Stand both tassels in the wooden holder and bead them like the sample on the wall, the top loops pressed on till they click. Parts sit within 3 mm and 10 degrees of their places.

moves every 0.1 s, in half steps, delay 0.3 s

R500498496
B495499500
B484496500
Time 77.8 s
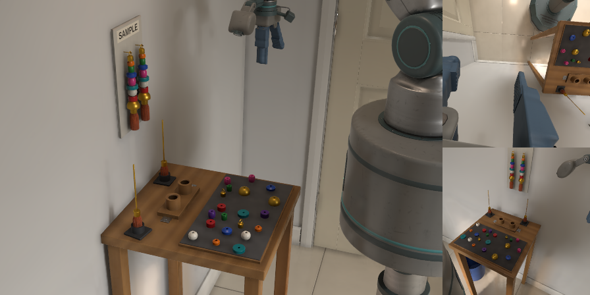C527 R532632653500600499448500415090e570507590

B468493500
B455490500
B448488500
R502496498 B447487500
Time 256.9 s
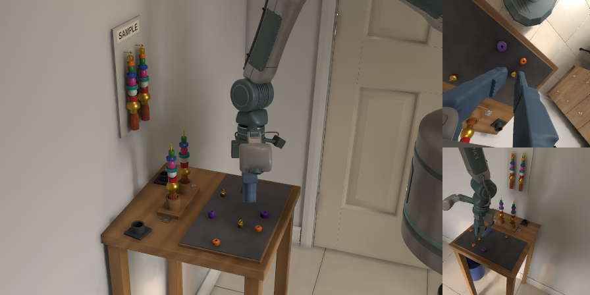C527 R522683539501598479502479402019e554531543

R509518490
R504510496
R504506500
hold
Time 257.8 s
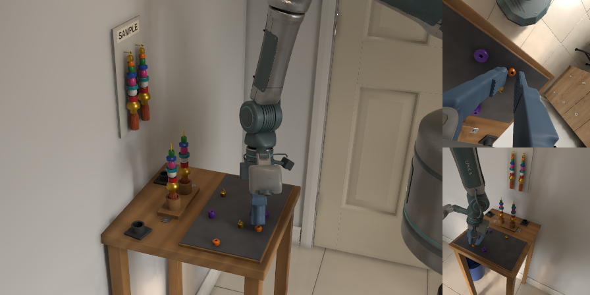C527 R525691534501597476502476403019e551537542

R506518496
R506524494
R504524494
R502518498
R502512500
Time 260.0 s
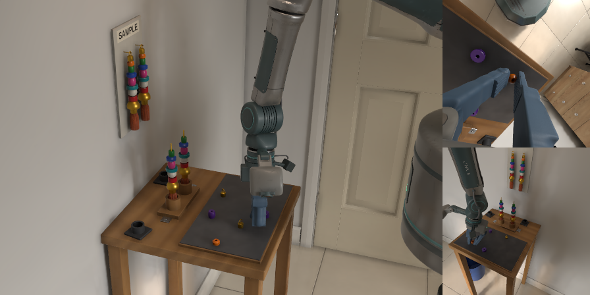C527 R524688534500597476502476403014e553532541

R434430533
R432434533
R430436532
R428438534
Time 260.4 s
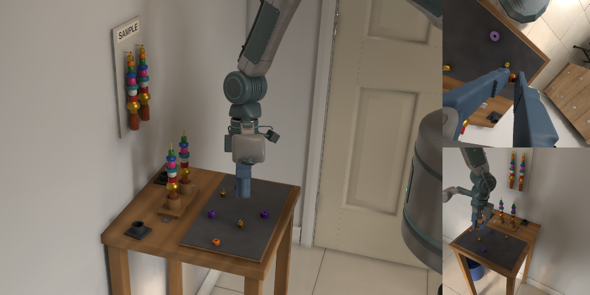C527 R512672540501597476502476403014e557525542

R428440536
R426444536
R424446536
R430452532
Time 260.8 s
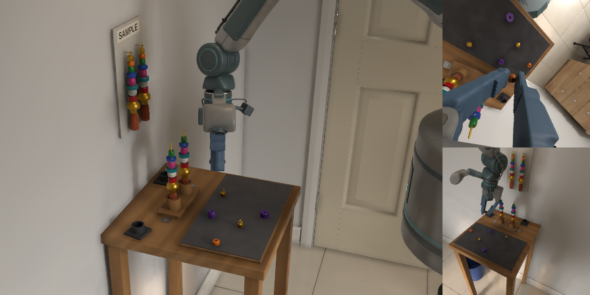C527 R499660546501597476502476403014e557525543

R440462529
R453472524
R463480518
R475488511
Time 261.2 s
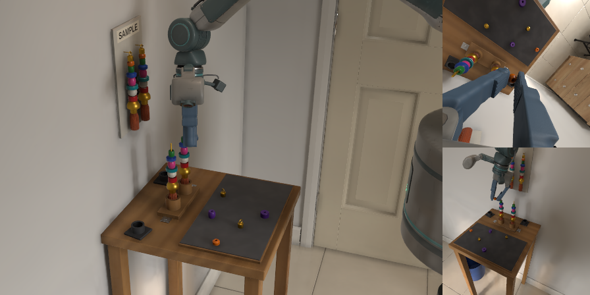C527 R482649554501597476502475403014e555530545

R486494507
R494496504
R498496504
hold
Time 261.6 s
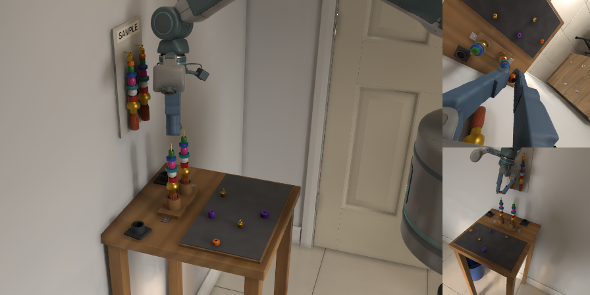C527 R473645558501597476502476403014e552537546

hold
hold
hold
hold
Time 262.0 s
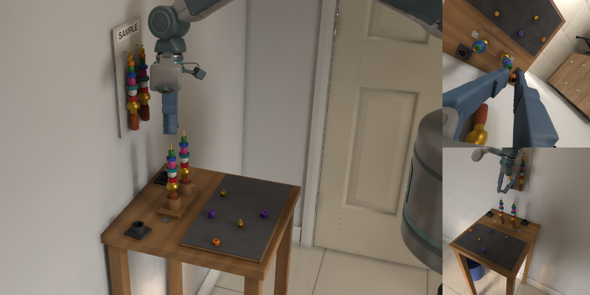C527 R472645559501597476502476403014e552538547

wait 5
R504508498
R504520496
R502526496
R502524498
R502522500
R504520500
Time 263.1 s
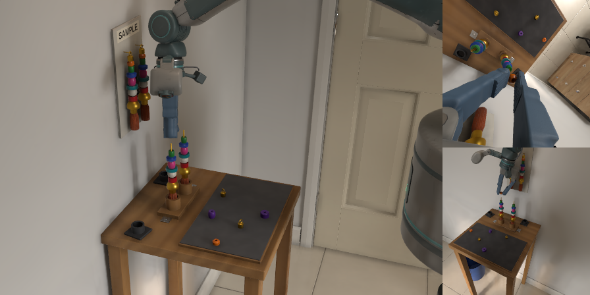C527 R472648558501597476502476403014e551539547

R504520500
R504516500
R502512500
R502506500
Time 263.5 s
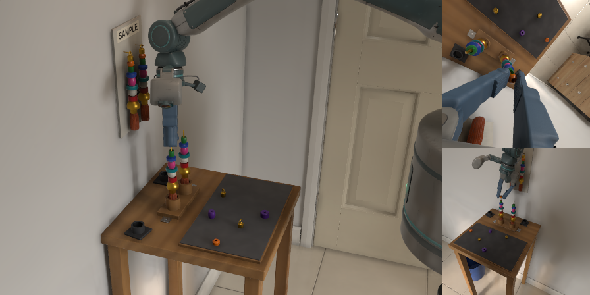C527 R472654558501597476502476403014e550543547

R502502500
hold
R504498500
hold
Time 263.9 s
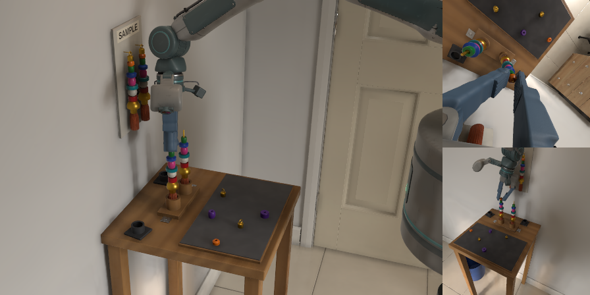C527 R472657558501597476502476403014e549544547

R504498500500500500510
R504496500500500500506
hold
hold
hold
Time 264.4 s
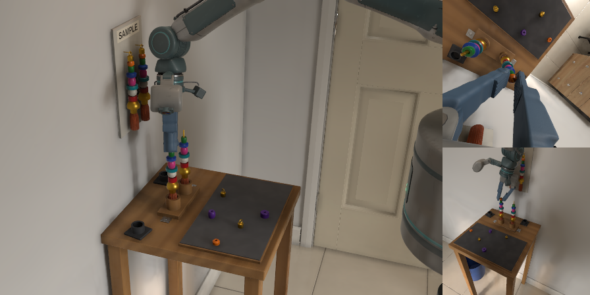C527 R472657558501597476502476403025e549544547

R508496498
R516496497
R534492498
R548492498
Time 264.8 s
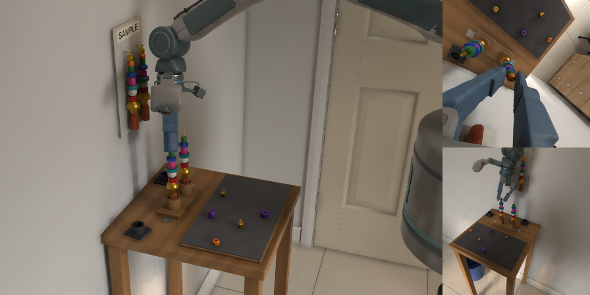C527 R472657558501597476502476403020e549544547

R563502485
R568518469
R560530453
R549538442
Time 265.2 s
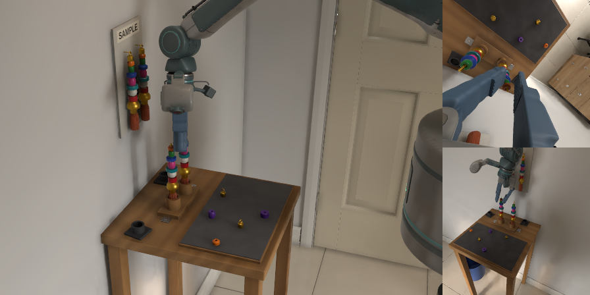C527 R481657556500597476502476403020e553535547

R539546436
R535548436
R531550436
R529550439
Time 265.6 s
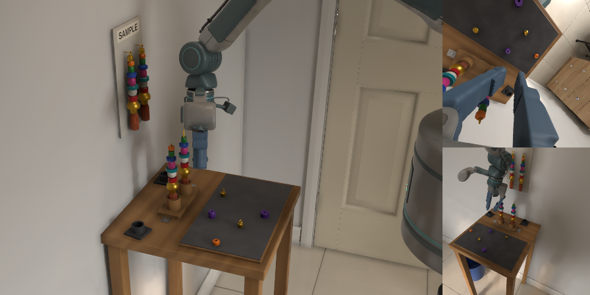C527 R492665545501597476502476403020e553531542

R525554439
R523556441
R519554449
R516550459
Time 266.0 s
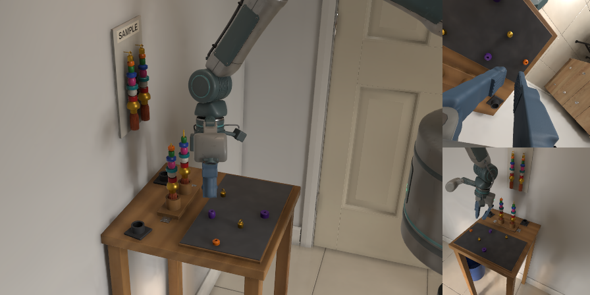C527 R498676531501597476502476403020e550535535

R511540473
R509530484
R504520492
R502512496
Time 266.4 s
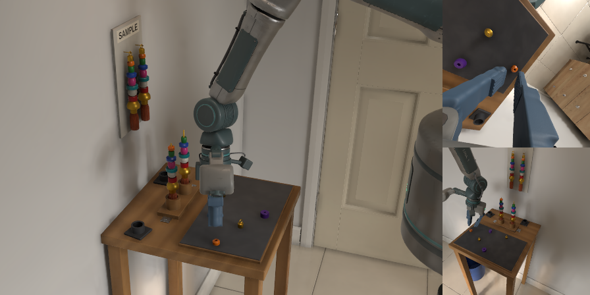C527 R500687523501597476502476403020e547540531

R502504500
hold
R504498500
hold
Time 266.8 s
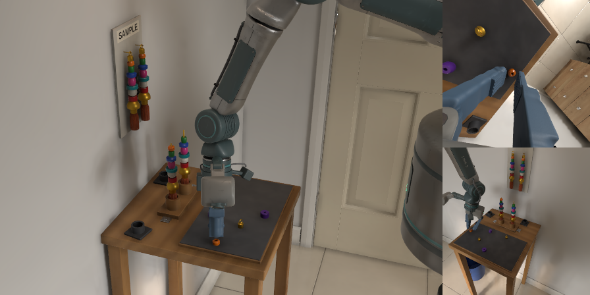C527 R501691521501597476502476403020e545544530

hold
R502508498
R504518494
R504522492
R502520494
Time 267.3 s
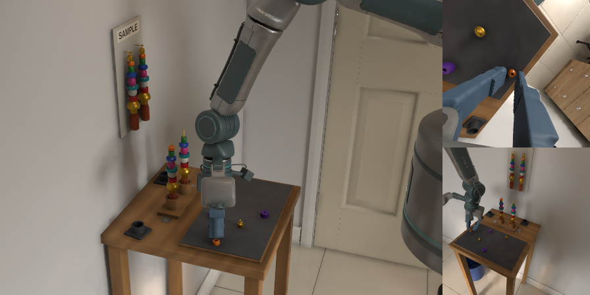C527 R501692521501597476502476403020e545545530

R502518498
R502514500
R502506502
R502502500
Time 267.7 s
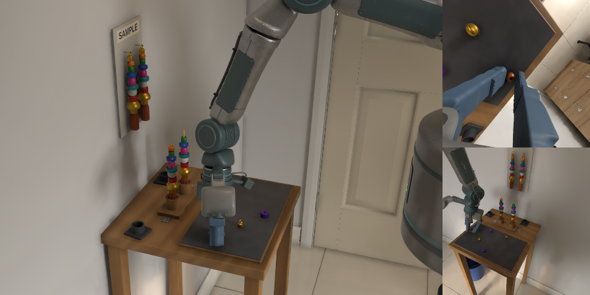C527 R501697520501597476502476403020e544548529

R502502500500500502493
hold
hold
hold
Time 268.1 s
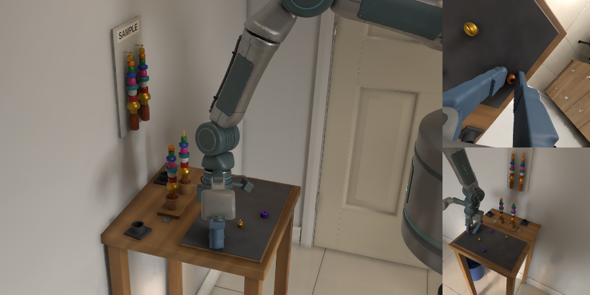C527 R501698520501597476502476403020e543550529

hold
R504492498
R504482498500500500496
R502464500
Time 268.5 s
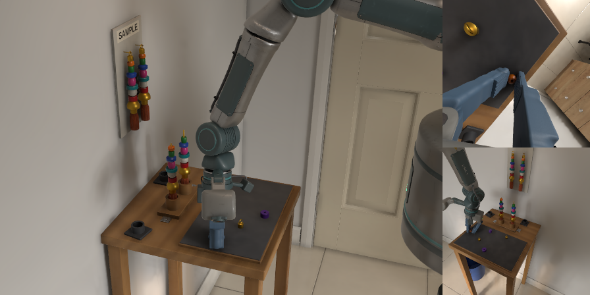C527 R501698520500597476502476403015e543550529

R502446504
R503424510
R501410522
R494404540
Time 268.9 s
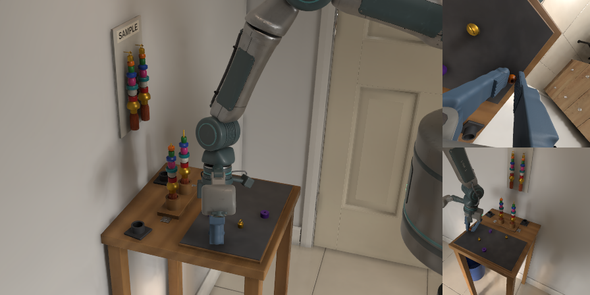C527 R501693520500597476502476403015e544547529

R487408557
R478414571
R474422579
R472430585
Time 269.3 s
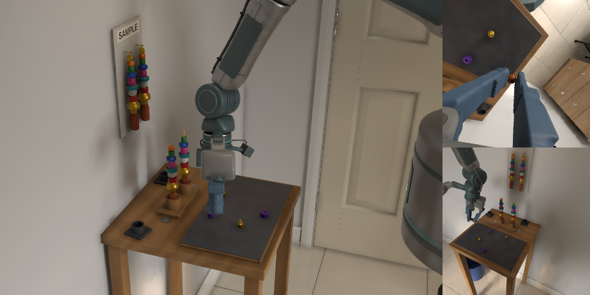C527 R499673527500597476502476403015e552531533

R470434587
R467440590
R465446592
R463454594
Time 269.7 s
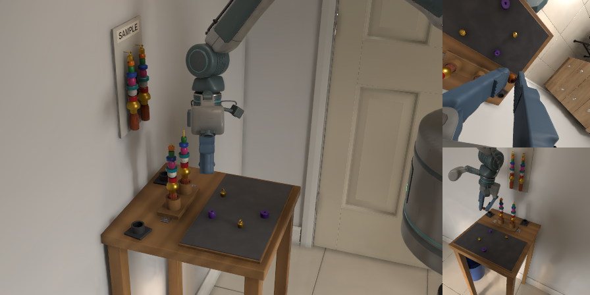C527 R494659543501597476502476403015e555526539

R463460592
R468470578
R475480563
R480488547
